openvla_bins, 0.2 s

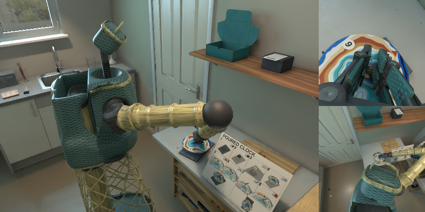R 257 218 1549, -2 24 97, 100 -6 3, 14. Base. Camera 1060, -4 -87 -49

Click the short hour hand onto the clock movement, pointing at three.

128 126 126 128 128 128 20 128 128 128
